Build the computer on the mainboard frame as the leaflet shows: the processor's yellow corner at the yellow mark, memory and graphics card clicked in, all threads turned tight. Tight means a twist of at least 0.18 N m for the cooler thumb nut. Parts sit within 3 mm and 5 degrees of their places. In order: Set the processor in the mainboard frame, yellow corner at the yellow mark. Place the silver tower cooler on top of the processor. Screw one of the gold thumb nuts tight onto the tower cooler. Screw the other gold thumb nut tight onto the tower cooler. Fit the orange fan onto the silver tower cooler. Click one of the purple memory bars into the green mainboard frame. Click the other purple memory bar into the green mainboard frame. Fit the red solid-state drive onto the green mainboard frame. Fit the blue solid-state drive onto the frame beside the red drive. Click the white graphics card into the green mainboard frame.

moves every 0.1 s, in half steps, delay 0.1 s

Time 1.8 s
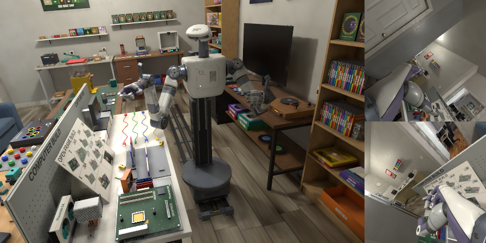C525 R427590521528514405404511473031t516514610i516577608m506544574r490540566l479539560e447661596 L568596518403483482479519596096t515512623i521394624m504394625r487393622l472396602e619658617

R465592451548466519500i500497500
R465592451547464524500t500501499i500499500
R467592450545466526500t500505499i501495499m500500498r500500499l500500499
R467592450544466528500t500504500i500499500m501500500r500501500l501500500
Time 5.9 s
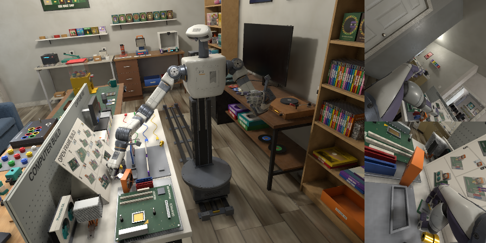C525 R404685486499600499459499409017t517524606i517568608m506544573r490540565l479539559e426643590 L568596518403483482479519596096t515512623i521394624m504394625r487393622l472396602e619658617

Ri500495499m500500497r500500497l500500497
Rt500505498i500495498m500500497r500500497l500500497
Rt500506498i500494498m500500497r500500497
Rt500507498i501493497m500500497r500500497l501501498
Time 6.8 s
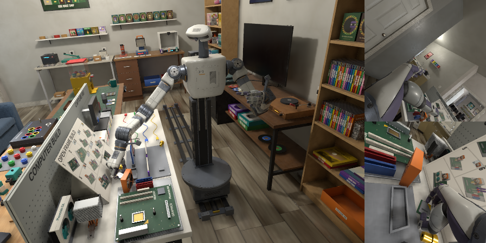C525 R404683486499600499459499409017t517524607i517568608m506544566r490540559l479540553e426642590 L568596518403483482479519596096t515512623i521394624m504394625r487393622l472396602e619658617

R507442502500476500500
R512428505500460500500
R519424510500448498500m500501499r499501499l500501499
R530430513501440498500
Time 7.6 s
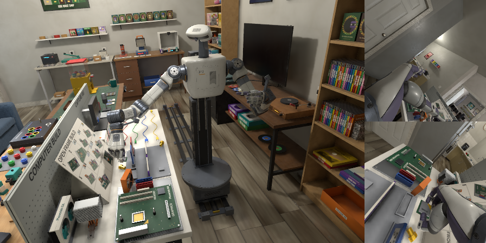C525 R415659490500600499522499402017t517524607i517568608m506545563r490542556l478542551e418633591 L568596518403483482479519596096t515512623i521394624m504394625r487393622l472396602e619658617

R567484529502436500500
R569494530502436500500
R571502530502436500500
R571508528502436500500
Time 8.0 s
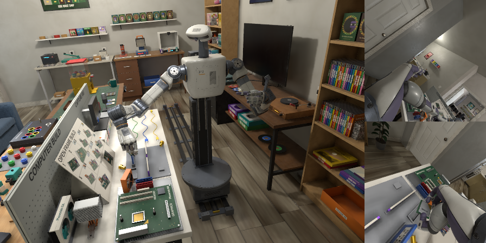C525 R428656496500600499562499422017t517524607i517568608m506545563r490543556l478542551e420633589 L568596518403483482479519596096t515512623i521394624m504394625r487393622l472396602e619658617

R571512528502436500500
R571518528502436500500
R567526529502438500500
R564532526502436500500
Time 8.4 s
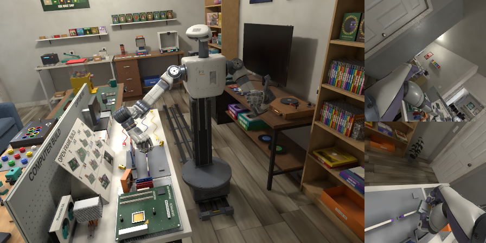C525 R442658502500600500590500456017t517524607i517568608m506545563r490543556l478542551e424634586 L568596518403483482479519596096t515512623i521394624m504394625r487393622l472396602e619658617

R559540523502436500500
R552550520502438500500
R542564519500442500500
R530572513500448500500
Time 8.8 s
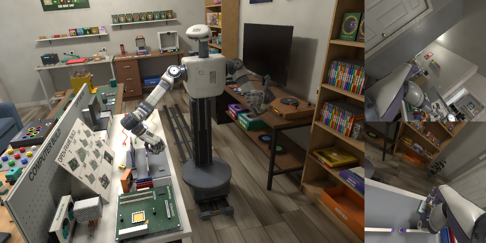C525 R454667507500600500600500499017t517524607i517568608m506545563r490543556l478542551e431636581 L568596518403483482479519596096t515512623i521394624m504394625r487393622l472396602e619658617

R518568508500464500500
R507554502500482500500
R502532501
hold
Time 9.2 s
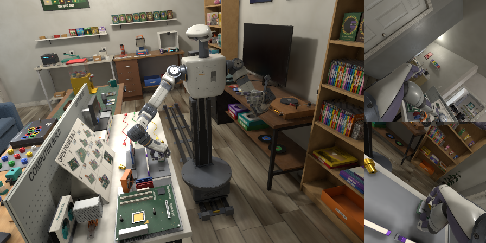C525 R457680508500600500598500521017t517524607i517568608m506545563r490543556l478542551e435637579 L568596518403483482479519596096t515512623i521394624m504394625r487393622l472396602e619658617

hold
hold
hold
R498506500
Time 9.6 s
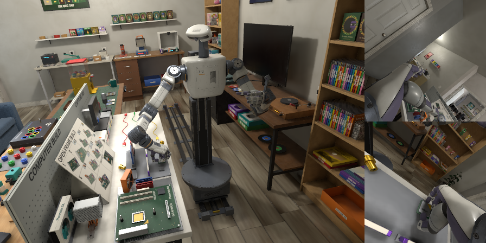C525 R457680508500600500598500521017t517524607i517568608m506545563r490543556l478542551e435637579 L568596518403483482479519596096t515512623i521394624m504394625r487393622l472396602e619658617

R498512500
R500516500
R500516500
hold
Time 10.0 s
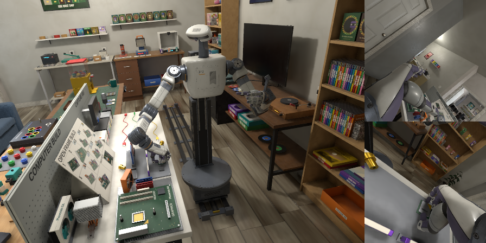C525 R457683508500600500598500521017t517524607i517568608m506545563r490543556l478542551e435638579 L568596518403483482479519596096t515512623i521394624m504394625r487393622l472396602e619658617

R500504500
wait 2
R500502500500500498500t501504499i501497499
Rt500501500i500499500
Rt500498500i500502500
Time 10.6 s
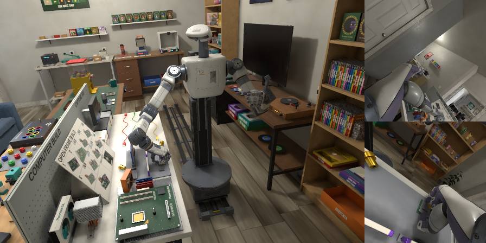C525 R457683508500600500598500521017t517524607i517568608m506545563r490543556l478542551e435638579 L568596518403483482479519596096t515512623i521394624m504394625r487393622l472396602e619658617

Rt499495501i499504500
Rt499496500
Rm500499503r500499502l500499501
Rt500500499i500501500m500499507r500500504l501498505
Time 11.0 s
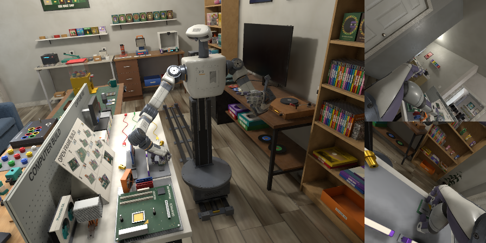C525 R457684508501600500598500521023t516520607i517572608m506545563r490543556l478542551e435638579 L568596518403483482479519596096t515512623i521394624m504394625r487393622l472396602e619658617

Rm500498507r500499504l500498504
Rm500499507l501498504
Rm500500505r500497504l500499504
hold
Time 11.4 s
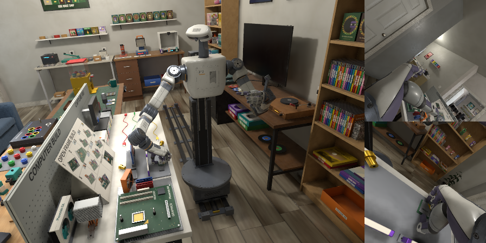C525 R457684508501600500598500521023t516520606i517573608m506543570r490542560l478540555e435638579 L568596518403483482479519596096t515512623i521394624m504394625r487393622l472396602e619658617

Rm500501502r500499504l500500503
Rr500500502
R500498500500502500500t500496500i500505499r500500502l501500501
R500488500500510500500
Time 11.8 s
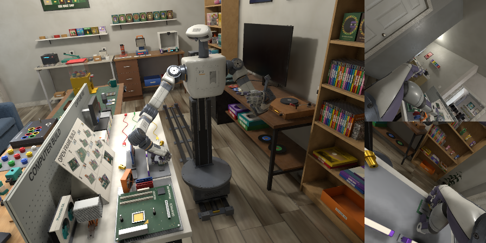C525 R457684508501600500598500521023t516520606i517573608m506544574r490540565l478539559e435638579 L568596518403483482479519596096t515512623i521394624m504394625r487393622l472396602e619658617

R500480500502524501500i499504500r500500501
R500480500504542501500
R500486500504554499500
R498492499504562499500
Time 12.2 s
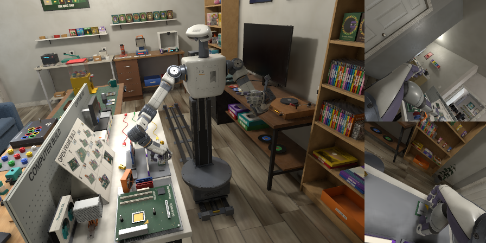C525 R457680508500600502600500500029t516517607i516578608m506544574r490540566l479539559e433640582 L568596518403483482479519596096t515512623i521394624m504394625r487393622l472396602e619658617

R498494499504564499500
R498494500504564499500
R500492500503564497500
R500492500503564497500
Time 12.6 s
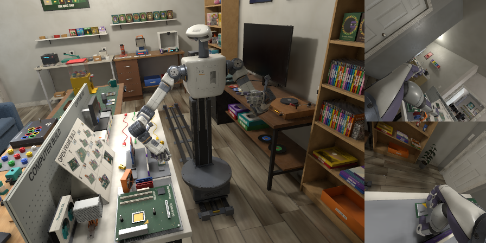C525 R457679508502600504588500452029t516517607i516578608m506544574r490540566l479539559e427646594 L568596518403483482479519596096t515512623i521394624m504394625r487393622l472396602e619658617

R500492500503562497500
R498494500503564497500
R498494500503564495500
R500494500503564495500
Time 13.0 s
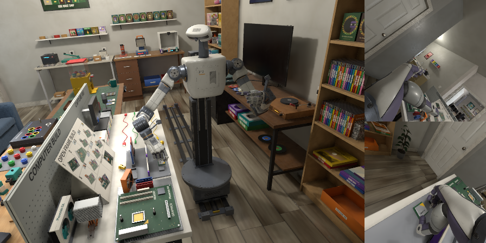C525 R457677508507600504558500419029t516517607i516578608m506544574r490540566l479539559e424650602 L568596518403483482479519596096t515512623i521394624m504394625r487393622l472396602e619658617

R500492502503562495500
R500494502503564495500
R500494502501564496500
R500494500501564496500
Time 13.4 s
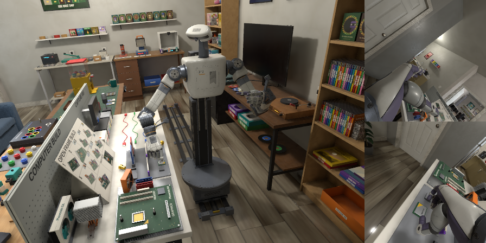C525 R457676508511599503523500403029t516517607i516578608m506544574r490540566l479539559e425653605 L568596518403483482479519596096t515512623i521394624m504394625r487393622l472396602e619658617

R500494502501564496500
R500494502499564496500
R500496502499562496500
R500500502499562496500
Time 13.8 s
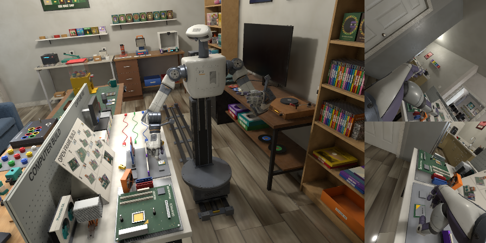C525 R457675508514599496479499402029t516517607i516578608m506544574r490540566l479539559e430658607 L568596518403483482479519596096t515512623i521394624m504394625r487393622l472396602e619658617

R500504502499562496500
R500506502499564496500
R500508502497564497500
R502508500497564497500
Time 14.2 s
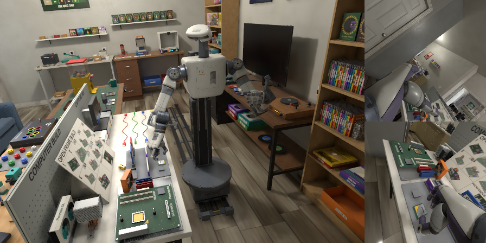C525 R457675509514598489439500421029t516517607i516578608m506544574r490540566l479539559e439663605 L568596518403483482479519596096t515512623i521394624m504394625r487393622l472396602e619658617

R502508501498564499500
R502508501498564499500
R502508501496562499500
R502510501496554499500
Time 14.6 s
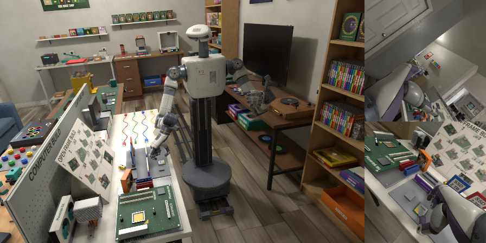C525 R457677509509598480408500460029t516517607i516577608m506544574r490540566l479539559e454667600 L568596518403483482479519596096t515512623i521394624m504394625r487393622l472396602e619658617

R500510500498542500500
R500506500500524500500
R500502500500510500500
hold
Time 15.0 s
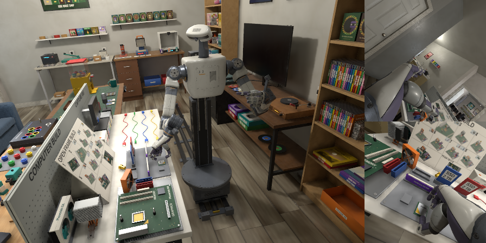C525 R457678509505597478402500479029t516517607i516577608m506544574r490540566l479539559e460667598 L568596518403483482479519596096t515512623i521394624m504394625r487393622l472396602e619658617

hold
R500514498500498500500
R500526498
R500530500
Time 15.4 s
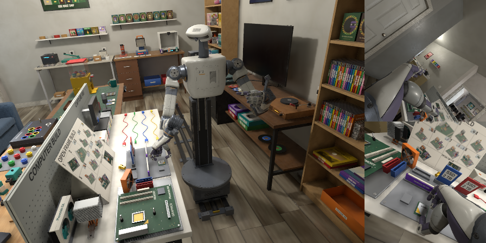C525 R457681508505597478402500479029t516517607i516577608m506544574r490540566l479539559e460667599 L568596518403483482479519596096t515512623i521394624m504394625r487393622l472396602e619658617

R500522500
R500518500
R500516500
R500512500
